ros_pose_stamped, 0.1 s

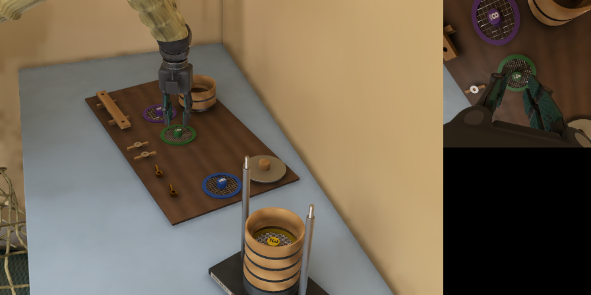R 657 86 75, -1 0 -100, 98 -20 -1, 37. Base. Camera 693 -1276 942, 5 81 -58, 100 -6 0
pose: {position: {x: 0.6566, y: 0.0863, z: 0.0748}, orientation: {x: -0.774, y: -0.634, z: 0.002, w: 0.003}}
gripper: {position: 0.0366}
base: {forward: 0.0000, left: 0.0000, turn_left: 0.000}

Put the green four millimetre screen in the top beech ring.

pose: {position: {x: 0.6554, y: 0.0886, z: 0.0739}, orientation: {x: -0.773, y: -0.634, z: 0.000, w: 0.004}}
